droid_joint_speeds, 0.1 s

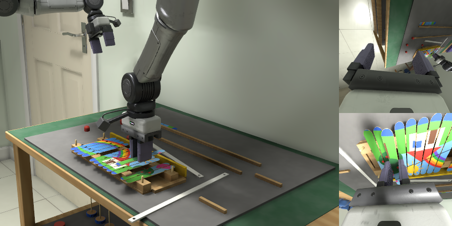R joints 27 59 -116 102 6 -39 -98, 106 -364 71, 0 0 -100, -28 96 0, 17. L joints -33 24 14 122 50 -85 15, 223 330 235, 10 -38 -92, 22 -89 40, 94. Torso joints 658. Base. Camera -268 -1322 492, 41 87 -29, 91 -42 1

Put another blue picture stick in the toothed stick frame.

[-0.06, -0.10, 0.02, -0.16, -0.02, 0.07, 0.04, 0.85, -0.01, 0.00, 0.00, 0.00, 0.00, 0.00, 0.00, 0.00, 0.000, 0.000, 0.000, 0.00]
